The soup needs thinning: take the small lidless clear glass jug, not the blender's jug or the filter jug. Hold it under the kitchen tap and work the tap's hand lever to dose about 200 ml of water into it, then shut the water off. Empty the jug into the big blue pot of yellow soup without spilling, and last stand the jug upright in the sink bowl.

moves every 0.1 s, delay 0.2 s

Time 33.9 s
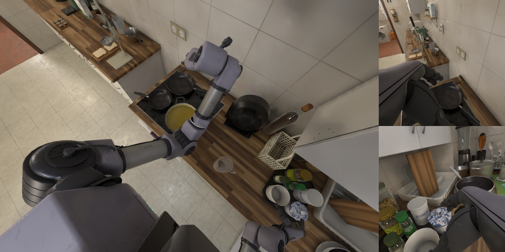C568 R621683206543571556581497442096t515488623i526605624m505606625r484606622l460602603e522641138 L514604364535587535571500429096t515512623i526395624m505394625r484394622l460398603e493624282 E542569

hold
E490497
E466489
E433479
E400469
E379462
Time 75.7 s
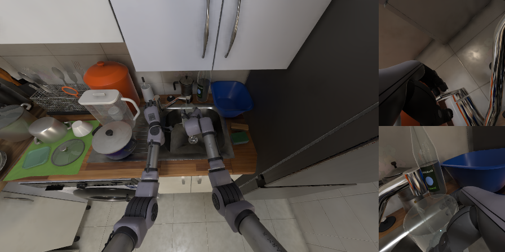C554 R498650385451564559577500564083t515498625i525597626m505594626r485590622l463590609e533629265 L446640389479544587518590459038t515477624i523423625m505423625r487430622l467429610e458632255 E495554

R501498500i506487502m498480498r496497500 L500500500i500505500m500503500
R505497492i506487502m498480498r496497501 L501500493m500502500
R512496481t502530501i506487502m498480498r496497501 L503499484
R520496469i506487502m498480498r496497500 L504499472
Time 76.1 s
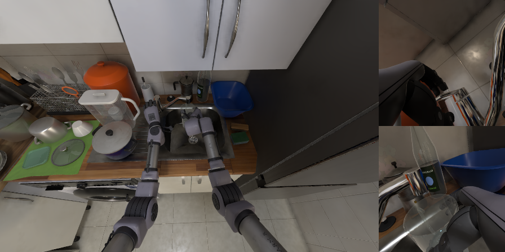C554 R498650385451564559577500564083t515498625i525597626m505594626r485590622l463590609e533629265 L446640389479544587518589459042t515481624i523424625m505424625r487425622l466425610e458632255 E495554

R525494460i506487502m498480498r496499500 L504496464500500500500
R527492459i506487502m498480498r496499500 L500486462499498499500
R527490462i506487502m498480498r496497500 L496476465498497497500
R527482471500503500500t504530501i506487502m498480498r496497500 L492468466498496496500
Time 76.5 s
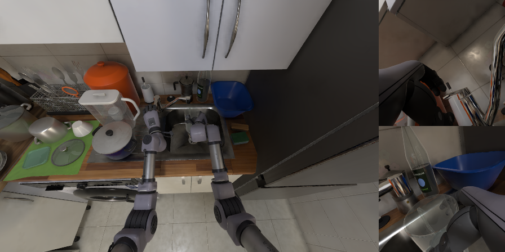C554 R506648373451564559577500564083t514498625i525597626m505594626r485590622l463590609e536639253 L448639378478545587518589459041t515481624i523425625m505425625r487424622l466425610e457641244 E495554

R528473479500506500500i506487502m498480498r496497500 L491466466497495495500
R530464488500508500500i506487502m498480498r496497500 L489464465497495495500
R531459495500510500500i506487502m498480498r496497500 L489464466497495496500
R530456498501511500500i506487502m498480498r496497500 L486468465498493496500
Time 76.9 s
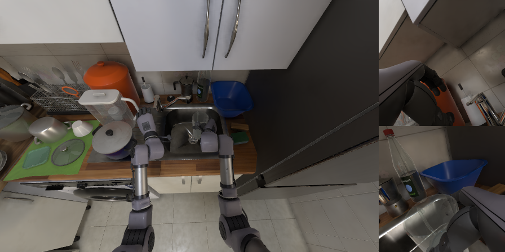C554 R519640359455564562581500559083t514498625i525597626m505594626r485590622l463590609e542646243 L444626361475550583527586456041t515481624i523425625m505425625r487424622l466425610e455648231 E495554

R529457498500511500500i506487502m498480498r496497501 L482474465500492497500
R530456497500511500500i506487502m498480498r496497501 L477478462502491498500
R531455498500511499500i506487502m498480498r496497500 L474480462504490498500
R531455498500511499500i506487502m498480498r496498500 L472483463505489498500
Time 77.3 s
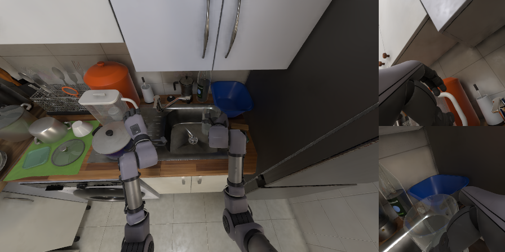C554 R530625358463564567588500548083t515498625i525597626m505594626r485590622l463590609e544643248 L439615347471553580534584457041t515481624i523425625m505425625r487424622l466425610e455650226 E495554

R531454498500512500500i506487502m498480498r496499500 L471483462505489499500
R527461498500510500500i506487502m498480498r496497500 L476485467504490499500
R521469499500508500500i506487502m498480498r496498500 L481488474503492499500
R514480500i506487502m498480498r496498500 L487493484502494499500
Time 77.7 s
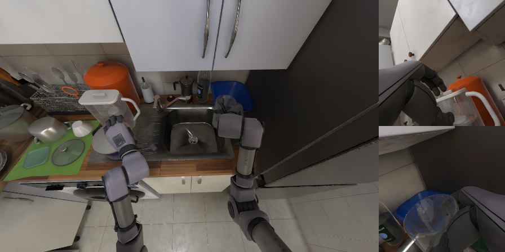C554 R543607357474564572594500533083t515498625i525597626m505594626r485590622l463590609e550637259 L428607330462549578541585467041t515481624i523425625m505425625r487424622l466425610e450653217 E495554

R505490500i506487502m498480498r496497500
R501497500500501499500i506487502m498480498r496497500
Ri506487502m498480498r496497500
Ri506487502m498480498r496497501
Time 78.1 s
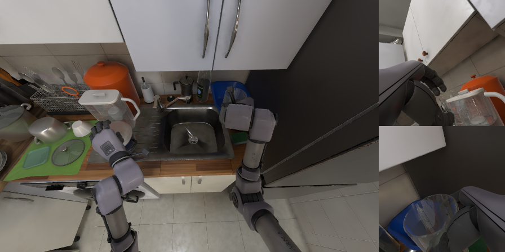C554 R549599356479564574596501527083t515498625i525597626m505594626r485590622l463590609e553633265 L422603323456547577545585473041t515481624i523425625m505425625r487424622l466425610e447653214 E495554

Ri506487502m498480498r496497501
Ri506487502m498480498r496497500
Ri506487502m498480498r496498500 B499502502
Ri506487502m498480498r496499500 B495507509
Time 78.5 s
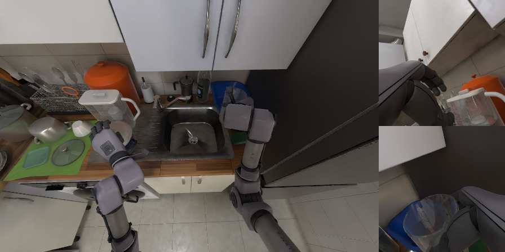C554 R550599356480565574597500526083t515498625i525597626m505594626r485590623l463590609e552633265 L422603323456547576545585473041t515481624i523425625m505425625r487424622l466425610e448653214 E495554

Ri506487502m498480498r496497500 B490513519
Ri506487502m498480498r496498500 B484520530
Ri506487502m498480498r496498500 B478528539
Ri506487502m498480498r496497500 B473534548
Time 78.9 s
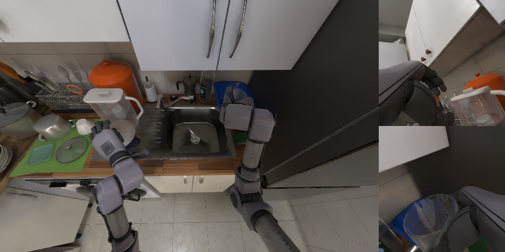C554 R550598356480564574597499526083t514498625i525597626m505594626r485591622l463590609e552633265 L422603323456547576545585474041t515481624i523425625m505425625r487424622l466425610e448653214 E495554

Ri506487502m498480498r496497500 B469538555
Ri506487502m498480498r496497500 B465543563
Ri506487502m498480498r496497500 B461547569
Ri506487502m498480498r496497501 B457551575
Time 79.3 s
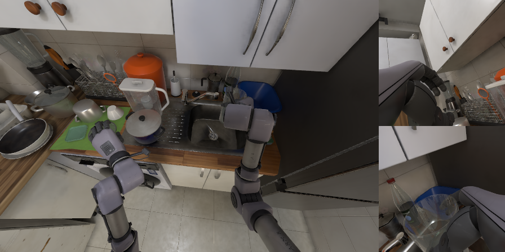C554 R550599356480565574597500526083t515498625i525597626m505594626r485590622l463590609e552633265 L422603323456547577545585473041t515481624i523425625m505425625r487424622l466425610e448653214 E495554

Ri506487502m498480498r496497501 B456552577
Ri506487502m498480498r496497500 B454554580
Ri506487502m498480498r496498500 B455553579
Ri506487502m498480498r496499500 B454554580
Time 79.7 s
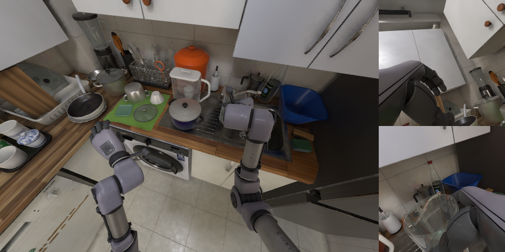C554 R550599356481565574597500526083t515498625i525597626m505594626r485590623l463590609e552633265 L422603323456547577545585473041t515481624i523425625m505425625r487424622l466425610e448653214 E495554

Ri506487502m498480498r496497500 B455553579
Ri506487502m498480498r496498500 B458550574
Ri506487502m498480498r496497500 B461546568
Ri506487502m498480498r496497500 B464543563
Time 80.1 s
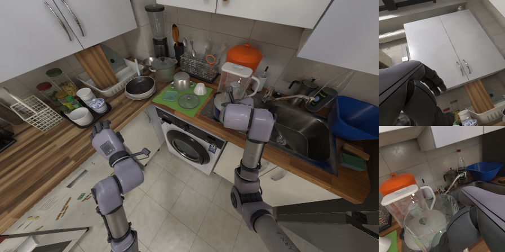C554 R549599356481565574597500526083t515498625i525597626m505594626r485590622l463590609e552633265 L422603323456547577545585473041t515481624i523425625m505425625r487424622l466425610e448653214 E495554

Ri506487502m498480498r496497500 B469538556
Ri506487502m498480498r496497500 B473534550
Ri506487502m498480498r496497500 B477528541
Ri506487502m498480498r496497501 B483522531
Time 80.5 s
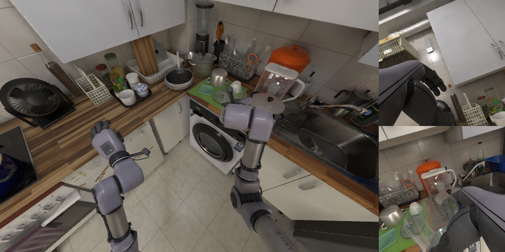C554 R549599356481565574597500526083t515498625i525597626m505594626r485590622l463590609e552633265 L422603323456547577545585473041t515481624i523425625m505425625r487424622l466425610e448653214 E495554

Ri506487502m498480498r496497501 B489515521
Ri506487502m498480498r496497500 B495507511
Ri506487502m498480498r496499500 B499504506
Ri506487502m498480498r496499500 B503508510
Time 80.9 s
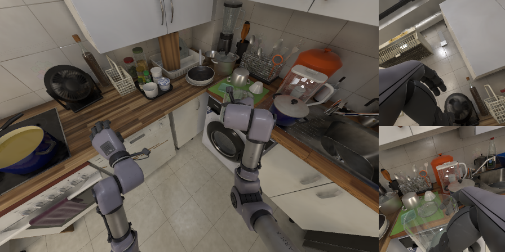C554 R549599356480565574597500526083t515498625i525597626m505594626r485590623l463590609e552633265 L422603323456547577545585473041t515481624i523425625m505425625r487424622l466425610e448653214 E495554

Ri506487502m498480498r496497500 B505517520
Ri506487502m498480498r496497500 B507527531
Ri506487502m498480498r496497500 B509536541
Ri506487502m498480498r496497500 B510543549
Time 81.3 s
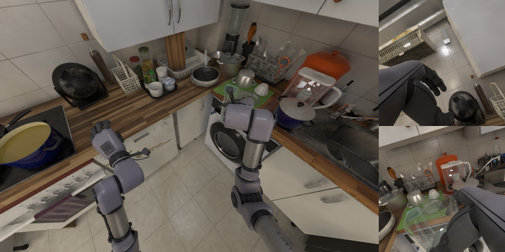C554 R550598356481565574597499526083t514498625i525597626m505594626r485591622l463590609e552633265 L422603323456547576545585473041t515481624i523425625m505425625r487424622l466425610e448653214 E495554

Ri506487502m498480498r496497500 B511549557
Ri506487502m498480498r496497500 B513556565
Ri506487502m498480498r496497501 B514560569
Ri506487502m498480498r496497501 B514565574
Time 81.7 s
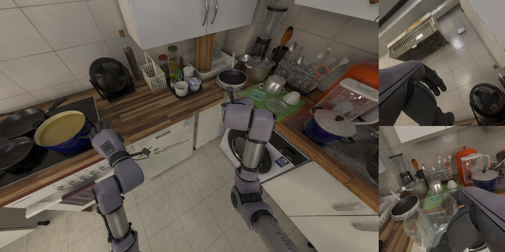C554 R550599356481565574597499526083t514498625i525597626m505594626r485590622l463590609e547633267 L422603323456547576545585473041t515481624i523425625m505425625r487424622l466425610e444653213 E495554

Ri506487502m498480498r496497500 B514567577
Ri506487502m498480498r496498500 B515569581
Ri506487502m498480498r496498500 B515568580
Ri506487502m498480498r496497500 B515569581
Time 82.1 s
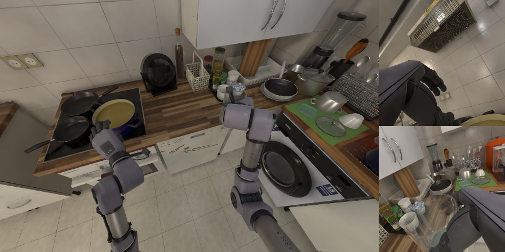C554 R550599356481565574597499526083t515498625i525597626m505594626r485590623l463590609e552633265 L422603323456547577545585473041t515481624i523425625m505425625r487424622l466425610e447653214 E495554

Ri506487502m498480498r496497500 B514566577
Ri506487502m498480498r496497500 B514563573
Ri506487502m498480498r496497500 B513560569
Ri506487502m498480498r496497500 B512554563
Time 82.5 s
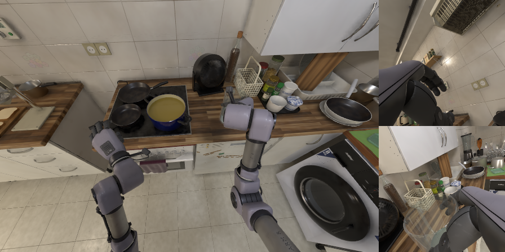C554 R549599356481564574597500526083t515498625i525597626m505594626r485590622l463590609e552633265 L422603323456547577545585473041t515481624i523425625m505425625r487424622l466425610e448654214 E495554

Ri506487502m498480498r496497500 B511548556
Ri506487502m498480498r496497500 B510540547
Ri506487502m498480498r496497500 B509532538
Ri506487502m498480498r496497501 B507524529
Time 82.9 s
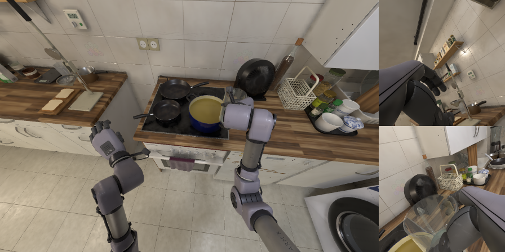C554 R549599356480565574597500526083t515498625i525597626m505594626r485590622l463590609e552633265 L422603323456547577545585473041t515481624i523425625m505425625r487424622l466425610e448653214 E495554

Ri506487502m498480498r496497501 B505516520
Ri506487502m498480498r496497500 B502508509
Ri506487502m498480498r496499500
Ri506487502m498480498r496499500
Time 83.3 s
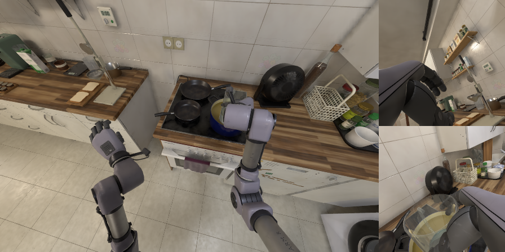C554 R549599356480564574597500526083t515498625i525597626m505594626r485590623l463590609e552633265 L422603323456547577545585473041t515481624i523425625m505425625r487424622l466425610e448653214 E495554

Ri506487502m498480498r496497500
Ri506487502m498480498r496498500
Ri506487502m498480498r496497500
Ri506487502m498480498r496497500
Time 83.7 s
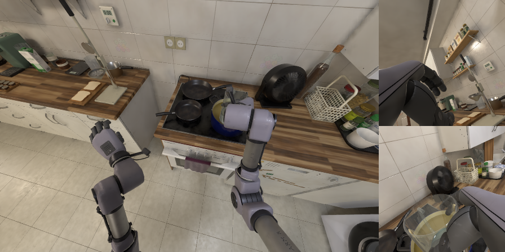C554 R550599356480565574597500526083t515498625i525597626m505594626r485590622l463590609e552633265 L422603323456547576545585473041t515481624i523425625m505425625r487424622l466425610e448653214 E495554

Ri506487502m498480498r496497500
Ri506487502m498480498r496497500
Ri506487502m498480498r496497500
R501498500t503530501i506487502m498480498r496497501
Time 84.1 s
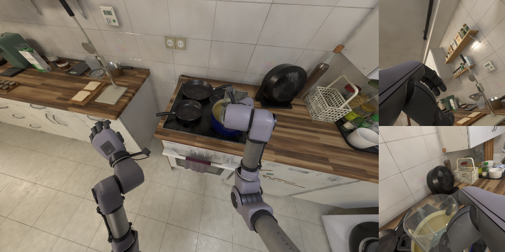C554 R550599356480564574597500526083t515498625i525597626m505594626r485590622l463590609e552633265 L422603323456547576545585473041t515481624i523425625m505425625r487424622l466425610e448653214 E495554

R509498503499502497500i506487502m498480498r496497501
R520499507497505493500i506487502m498480498r496497500
R532499512495507490500i506487502m498480498r496499500
R540500514493509487500i506487502m498480498r496499500
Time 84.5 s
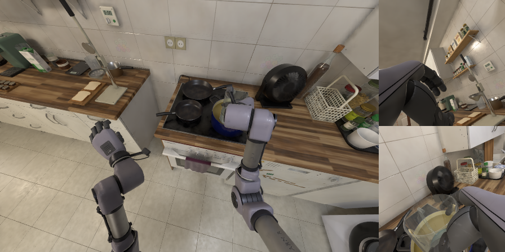C554 R551599357482565574597498525083t515498625i525597626m505594626r485590623l463590609e553633265 L422603323456547576545585473041t515481624i523425625m505425625r487424622l466425610e448653214 E495554

R545500516492510485500i506487502m498480498r496498500
R544500515493510485500i506487502m498480498r496498500
R538500513492508485500i506487502m498480498r496497500
R528500510492506485500t502530501i506487502m498480498r496498500
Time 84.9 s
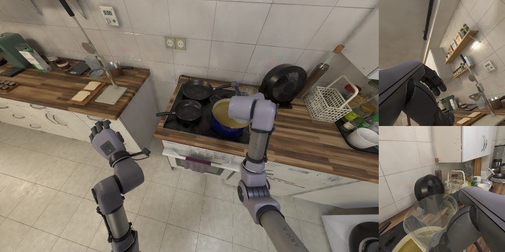C554 R567600362503573568598483514083t515498625i525597626m505594626r485590623l463590609e559628270 L422603323456547576545585473041t515481624i523425625m505425625r487424622l466425610e448653214 E495554

R517500506491503484500i506487502m498480498r496498500
R506501503490500483500i506487502m498480498r496498500
R501503501490499483500i506487502m498481498r496498500
R499505501490499484500i506487502m498481498r496498500
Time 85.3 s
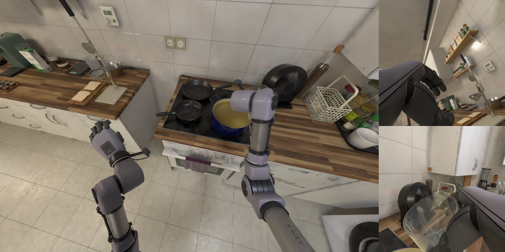C554 R581601366525578557593464509083t515498625i525597626m505594626r485590622l463590609e561625272 L422603323456547576545585473041t515481624i523425625m505425625r487424622l466425610e448653214 E495554

R499506502489499483500t501530501i506487502m498481498r496498500
R499507502489498483500t500530501i506487502m498481498r496498500
R498508502490498483500i506487502m498481498r496498500
R498509503491498484500i506488502m498482498r496500500
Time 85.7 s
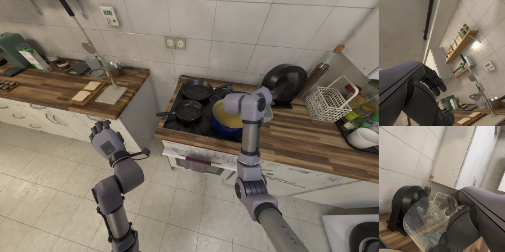C554 R582604366543578546581444518083t516497625i525597626m505593627r485589622l463590609e555627271 L422603323456547576545585473041t515481624i523425625m505425625r487424622l466425610e448653214 E495554

R497509503492499486500i506488502m498482498r496501500
R498508503493499488500i506488502m498482498r496501501
R498507502494499489500t497531501i506488502m498483498r500497500
R498507502495499490500i506488502m498483498
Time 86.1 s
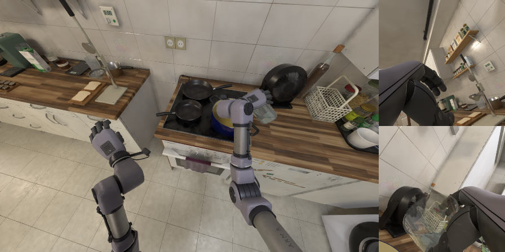C554 R582608367559572537567431528083t516497625i525597626m505593627r485589622l463590609e550629268 L422603323456547576545585473041t515481624i523425625m505425625r487424622l466425610e448653214 E495554

R497506502495499491500i506488502m498483498
R497505503495499491500t501537500i499483502m500486497r500497499l500499500
R497504503495500491500
R498504502495500491500i499483502r500499500
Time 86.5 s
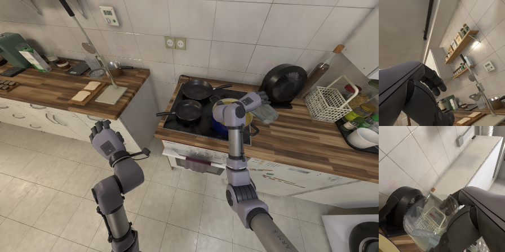C554 R581612367568566532556425535083t515497625i525597626m505593627r486588622l463590609e547631266 L422603323456547576545585473041t515481624i523425625m505425625r487424622l466425610e448653214 E495554

R498504502495499491500i499483502r500501500
R497503503494499490500
R496501503494499490500i499483502m500485498r500498500
R496498503495499491500
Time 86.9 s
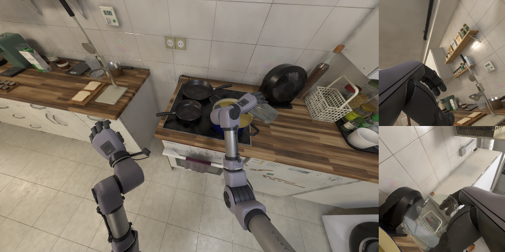C554 R580614368576558528545421542083t515497625i525596626m505594626r485589622l463589609e544631265 L422603323456547576545585473041t515481624i523425625m505425625r487424622l466425610e448653214 E495554

R497497502495499491500
R497495503495499490500
R497495503495499490500
R496495503495499490500
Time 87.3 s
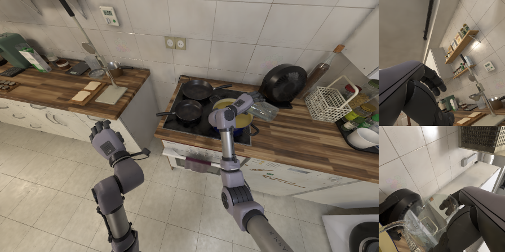C554 R579614369582551525536420548083t516497625i525596626m505593626r486588622l463589609e543631265 L422603323456547576545585473041t515481624i523425625m505425625r487424622l466425610e448653214 E495554

R495495503494499489500
R494495504493499488500
R494495504493500487500
R494496504494500487500
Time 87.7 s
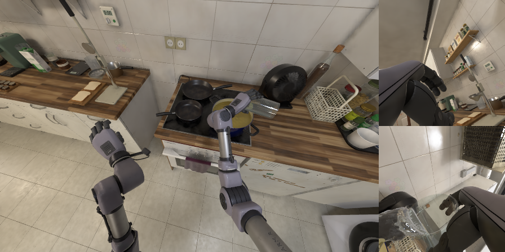C554 R578612370588541523524419554083t516497625i525596626m505594626r486588622l463589609e541631264 L422603323456547576545585473041t515481624i523425625m505425625r487424622l466425610e448653214 E495554

R494496504494500488500
R494497504494500488500
R495497504494500489500
R496498503495499492500
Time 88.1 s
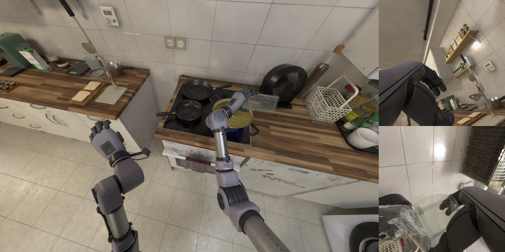C554 R575610371594527520510422562082t516498625i525596626m505594626r486588622l463589609e538630265 L422603323456547576545585473041t515481624i523425625m505425625r487424622l466425610e448653214 E495554

R498498501497500494500
R499499501499500497500
hold
hold
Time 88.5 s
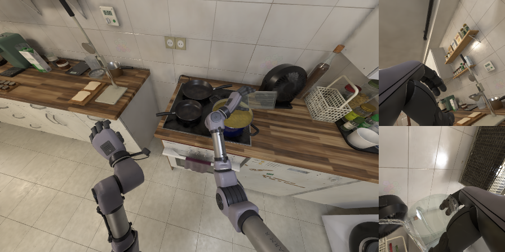C554 R574609372597516518500426567082t516498625i525596626m505594626r486588622l463589609e537630264 L422603323456547576545585473041t515481624i523425625m505425625r487424622l466425610e448653214 E495554

hold
hold
hold
R501499500
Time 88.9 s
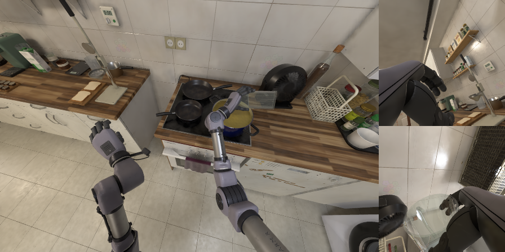C554 R574609373597516518500426567082t516498625i525596626m505594626r486588622l463589609e537630264 L422603323456547576545585473041t515481624i523425625m505425625r487424622l466425610e448653214 E495554

R501499499
hold
hold
hold
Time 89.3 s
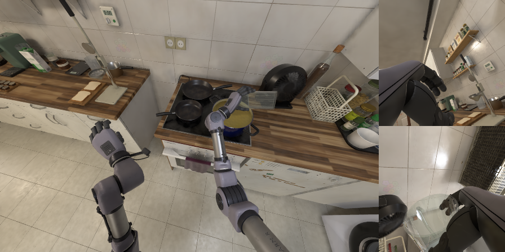C554 R574609372597516518500426567082t516498625i525596626m505594626r486588622l463589609e537630264 L422603323456547576545585473041t515481624i523425625m505425625r487424622l466425610e448653214 E495554

R502500500502500504500
R504502498505501508500
R507502497507501512500
R508503496508501515500
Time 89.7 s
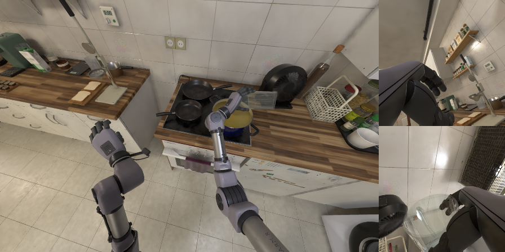C554 R574609372597518519502425566082t516498625i525596626m505594626r486588622l463589609e537630264 L422603323456547576545585473041t515481624i523425625m505425625r487424622l466425610e448653214 E495554

R508503496509501516500
R508504495509501516500
R508503495509501516500
R508503495509501516500
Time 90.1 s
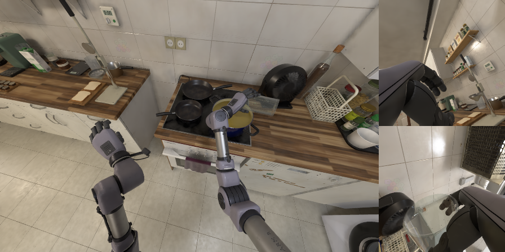C554 R577612371591536520519420556082t516498625i525596626m505594626r486588622l463589609e539630265 L422603323456547576545585473041t515481624i523425625m505425625r487424622l466425610e448653214 E495554

R507499496509501515500
R506495496509501516500
R506489496509501516500
R505486497509501515500
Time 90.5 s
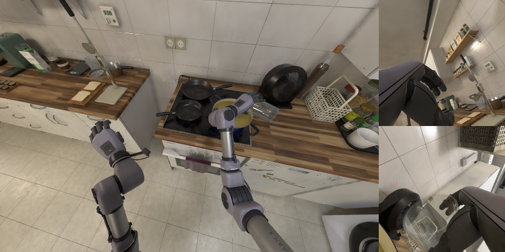C554 R580614369580554526540420545082t515498625i525596626m505594626r486588622l463589609e543631265 L422603323456547576545585473041t515481624i523425625m505425625r487424622l466425610e448653214 E495554

R505484497510502515500
R504485497510502516500
R504485497509501516500
R503487497509501515500
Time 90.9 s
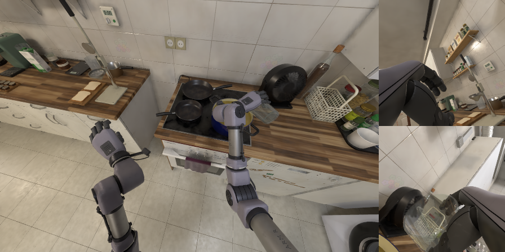C554 R582610367566568533559426533082t515498625i525596626m505594626r486588622l463589609e548630267 L422603323456547576545585473041t515481624i523425625m505425625r487424622l466425610e448653214 E495554

R502488497510502515500
R501489498510502516500
R501490499510501516500
R500490498510501515500t503536500
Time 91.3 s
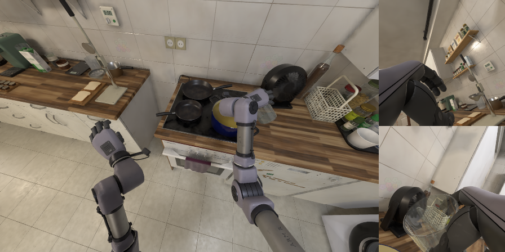C554 R582605366549576543576439521082t515498625i525596626m505594626r486588622l463589609e553628270 L422603323456547576545585473041t515481624i523425625m505425625r487424622l466425610e448653214 E495554

R495491496509500515500
R488492495509499515500
R478494493509496516500
R469496490508494515500
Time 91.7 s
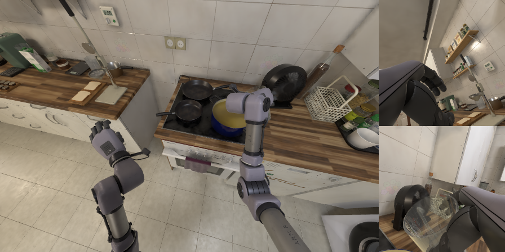C554 R581602365531578554589456512082t515498625i525596626m505594626r485589622l463589609e558626272 L422603323456547576545585473041t515481624i523425625m505425625r487424622l466425610e448653214 E495554

R465496489507493515500
R464497489507492516500
R465497489508492515500
R466497489508493515500t504536500r500497500
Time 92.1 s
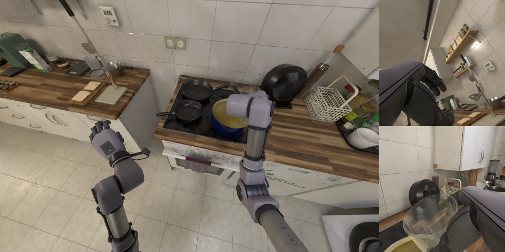C554 R566600362505575566596479516082t515498625i525596626m505594626r485589622l463589609e556629269 L422603323456547576545585473041t515481624i523425625m505425625r487424622l466425610e448653214 E495554

R469498491507494513500
R476497494505495510500
R488498497502497506500
R497498499501499502500
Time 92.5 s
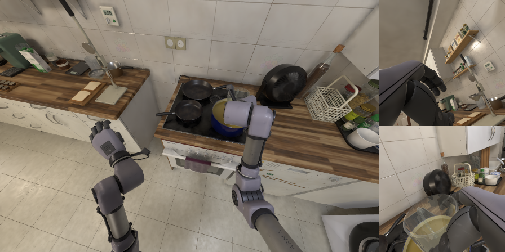C554 R553599358486567573597495523082t515498625i525597626m505594626r485589621l463589609e552632266 L422603323456547576545585473041t515481624i523425625m505425625r487424622l466425610e448653214 E495554

hold
hold
hold
hold
